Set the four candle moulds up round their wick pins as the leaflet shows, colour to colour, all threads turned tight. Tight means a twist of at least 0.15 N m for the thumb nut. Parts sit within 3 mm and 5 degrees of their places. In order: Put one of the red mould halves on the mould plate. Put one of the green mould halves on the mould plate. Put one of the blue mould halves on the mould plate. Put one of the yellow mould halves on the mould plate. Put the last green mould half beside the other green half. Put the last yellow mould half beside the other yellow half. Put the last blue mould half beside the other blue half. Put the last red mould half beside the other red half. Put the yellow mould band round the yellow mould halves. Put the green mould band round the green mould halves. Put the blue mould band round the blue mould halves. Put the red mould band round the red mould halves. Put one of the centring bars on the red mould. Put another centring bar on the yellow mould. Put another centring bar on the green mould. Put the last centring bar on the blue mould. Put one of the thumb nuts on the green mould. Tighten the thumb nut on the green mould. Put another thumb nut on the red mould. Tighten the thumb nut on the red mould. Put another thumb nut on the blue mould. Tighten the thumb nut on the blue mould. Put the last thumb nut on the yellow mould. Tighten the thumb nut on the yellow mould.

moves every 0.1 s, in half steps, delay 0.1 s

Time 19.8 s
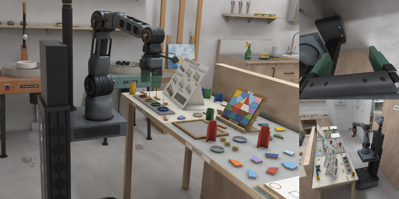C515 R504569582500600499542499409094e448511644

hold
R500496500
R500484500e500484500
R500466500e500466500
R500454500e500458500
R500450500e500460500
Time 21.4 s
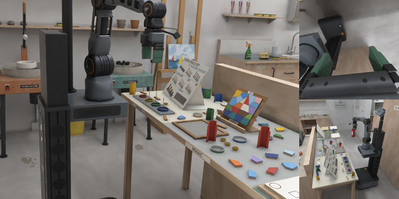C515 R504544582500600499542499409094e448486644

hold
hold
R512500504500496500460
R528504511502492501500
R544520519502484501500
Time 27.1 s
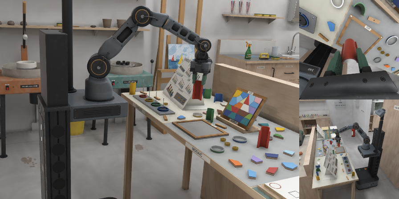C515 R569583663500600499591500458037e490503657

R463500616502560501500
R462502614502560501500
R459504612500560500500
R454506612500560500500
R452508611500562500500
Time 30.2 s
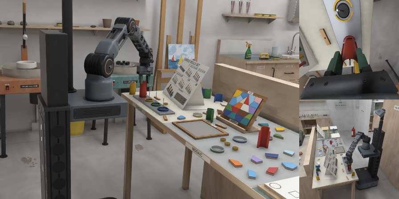C515 R498611776500600500409501458037e468519709

R501508498
R502508496
R501510498
R500508500
R500504500
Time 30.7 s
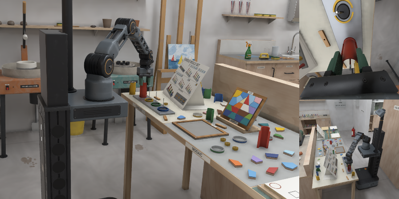C515 R498614775501600501409501458037e468520710

hold
hold
R500500500
hold
hold
hold
R500500500500500500511
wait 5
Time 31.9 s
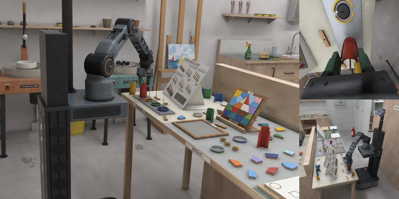C515 R498614775501600501409501458045e468520710

R500498500
R499486502
R497470501499498502500
R506466492499496502500
R523472478500492500518
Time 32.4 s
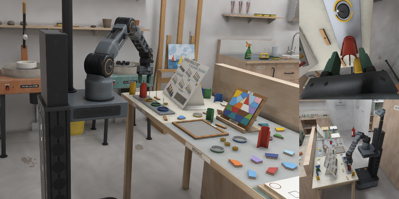C515 R498610775500600500410500457048e468519709

R543480457500484500500
R558484438500476500500
R570486424500472500500
R579486415500466500500
R583490413500462500500
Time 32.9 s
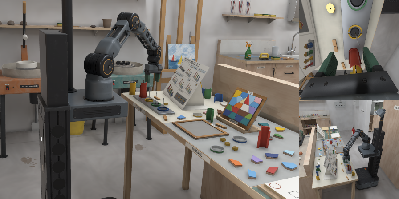C515 R513605760500600500420500440066e472512701

R583494413500462500500
R584498411500460500500
R584500411500458500500
R581508412500458500500
R580516414500456500500
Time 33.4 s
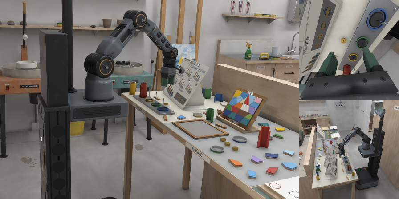C515 R536604735500600501449501414066e482509689

R583520413498456499500
R583522413498458499500
R582520414500458500500
R584518415501458498500
R585518414501458498500
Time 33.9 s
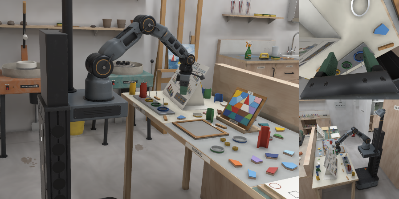C515 R556609713499600500483500401066e494514679

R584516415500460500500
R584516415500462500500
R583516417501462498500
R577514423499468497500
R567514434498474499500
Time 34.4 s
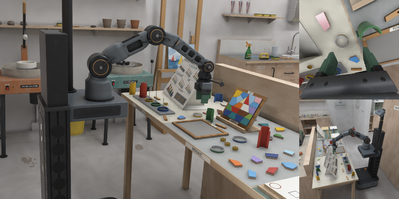C515 R582614687500600501524501403066e507526669

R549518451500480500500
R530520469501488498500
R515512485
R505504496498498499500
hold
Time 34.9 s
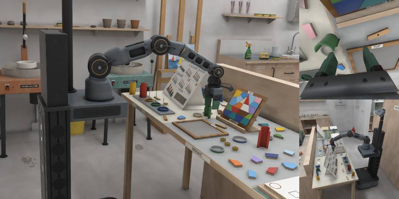C515 R591617677500600500537501407066e514537664

hold
hold
R501486503
R502476505
R497484519500502500500
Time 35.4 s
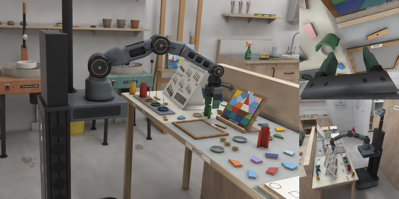C515 R592615678500600500537500407066e514537664

R489500533500504500500
R484506548500506500500
R481502558500510500500
R483496552500508500500
R487494541500504500500
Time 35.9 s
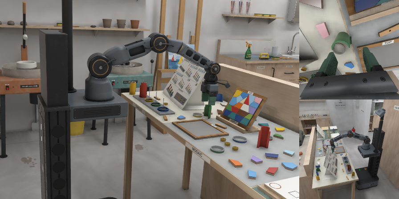C515 R588615687500600500532500405066e512535669

R491508520
R497520505
R501518498
hold
hold
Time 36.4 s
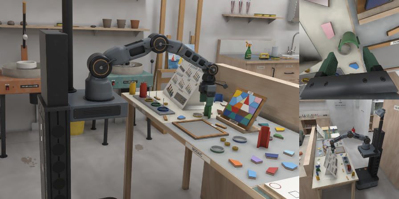C515 R587617693500600500531500405066e512536671

hold
R501514498500502500500
R501528498
R501534498
R501528498501500498472
R498518499
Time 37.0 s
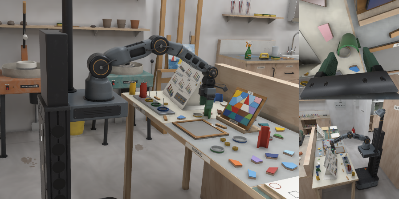C515 R587621693500600500530500405066e513538671

hold
hold
hold
hold
hold
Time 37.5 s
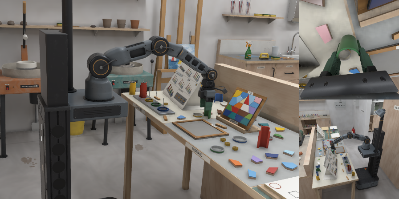C515 R587624693501600500530500405050e513539671

hold
hold
R503482499
R500464500500504500500
R481456510500514500500
R457458525499524502500
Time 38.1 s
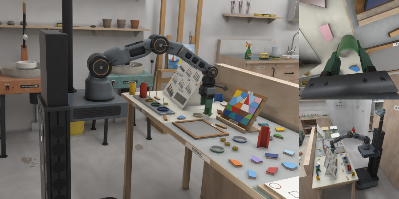C515 R586619693501600500527500404049e512537671

R434456539499536502500
R415452550500546500500
R404454553500554500500
R398460555499560502500
R393472556499564502500
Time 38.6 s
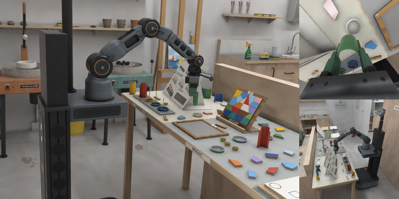C515 R568608703501600500492500400049e500517675

R395484557499564502500
R396496560499564502500
R396506563500562500500
R397514565500560500500
R400520564500558500500
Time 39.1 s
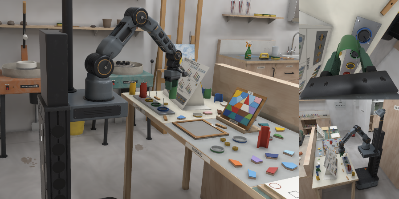C515 R536606722501600499432500427049e483505681

R411532557500552500500
R427542547501542503500
R454546530501528503500
R481542515500516500500
R495524504
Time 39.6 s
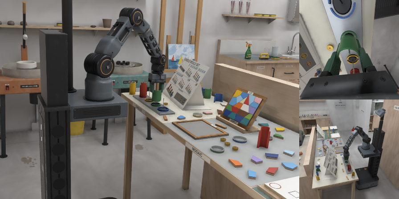C515 R517616734500600499409500458049e477506690

hold
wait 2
R500500500
R500504500502500501500
R500506500503500499500
R502508501
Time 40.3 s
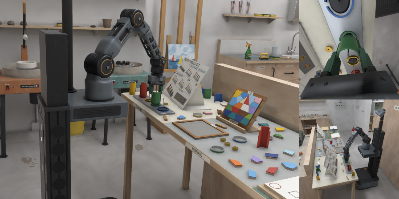C515 R517618735500600500408500460049e477507691

R500510500
R501512498
R502510496
R501508498
R500510500
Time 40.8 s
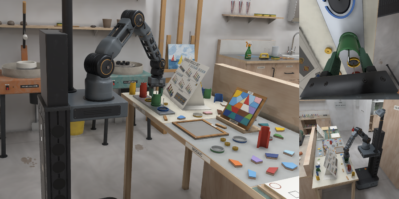C515 R517621734501600501408501460049e478509692

hold
hold
R500500500
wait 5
R500500500500500500511
hold
hold
hold
hold
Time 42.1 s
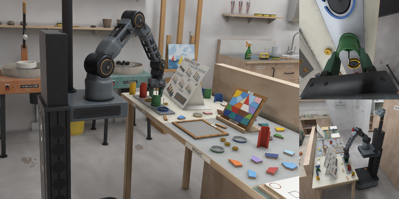C515 R517622734501600501408501460049e479509692

hold
R500492500
R500476500
R498454499499500502512
R493430496
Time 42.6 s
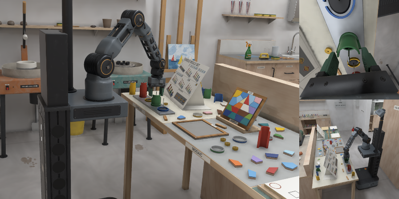C515 R517620734501600501408501460060e478508691

R480414487
R459408476
R441412466
R429420460
R422426456
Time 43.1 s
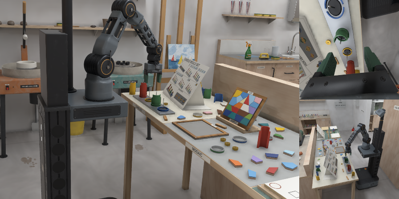C515 R510599731500600501408501460072e465495679

R420432455
R417434456
R419434457
R422436459
R429444462
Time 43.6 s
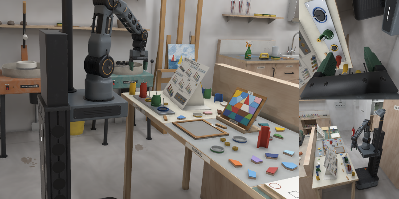C515 R486578717501600501408501460072e445486656

R442456469
R458472477
R473486488
R488496496
R498500499
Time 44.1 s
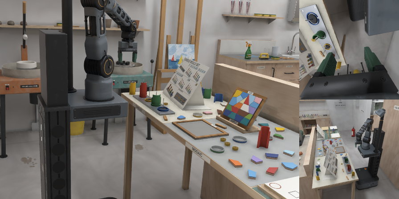C515 R472567710500600501408501460072e436487640

hold
hold
B500500498
R500500500 B500500491
B500500480
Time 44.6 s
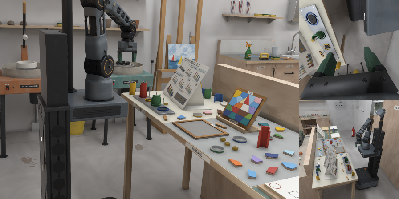C515 R472567710500600500408500460072e436487640

B500500468
B501500458
B501500449
R503500499 B500500442
B500500435
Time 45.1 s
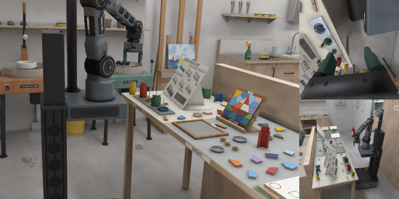C515 R480567704500600500404500472072e436487639

B501500429
B501500425
B501500423
B501500422
B501500422
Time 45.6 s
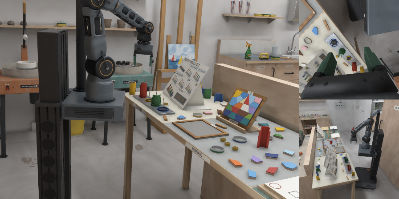C515 R495567687500600500400500499072e434487637

B501500424
B501500428
B500500434
B500500440
B501500449
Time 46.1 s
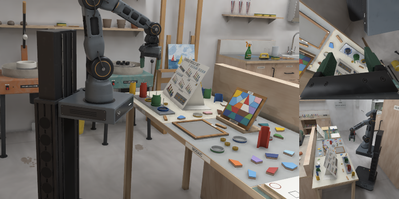C515 R505567667500600500404500527072e432487636

B501500457
B500500467
B500500477
R499500502 B500500488
B502500499
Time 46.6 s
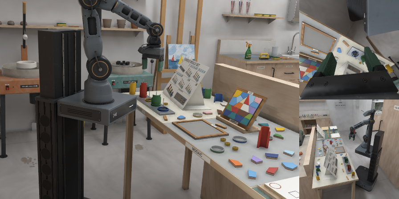C515 R507567655500600500409500542072e431487635

B509500509
R500500500 B518500520
B527501529
B535501538
B543502546
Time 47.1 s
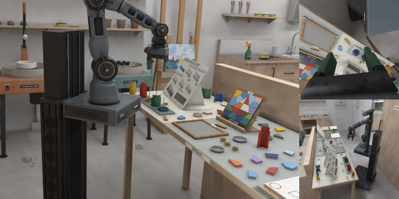C515 R515567657500600500407500536072e438487633

B550502553
R502500501 B555503558
B561504563
R502500501500498500500 B565504567
B567504568
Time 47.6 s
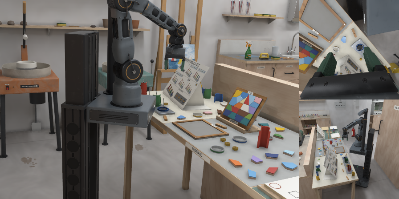C515 R538567667500600500401500514072e468487626

B568505571
B568505571
B566504566
B563504563
B560504562
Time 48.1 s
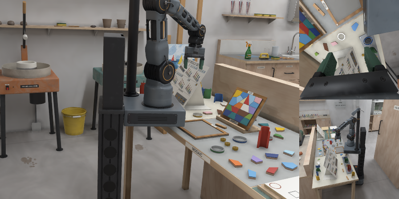C515 R564567685500600500401500487072e507487627

B554503556
B547503548
B540502541
B533502532
B525501523
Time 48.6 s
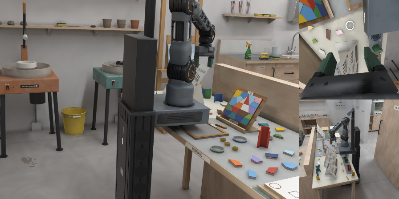C515 R579567702500600500405500467072e536487635

B515501514
R499500497500502500500 B506501506
hold
hold
hold
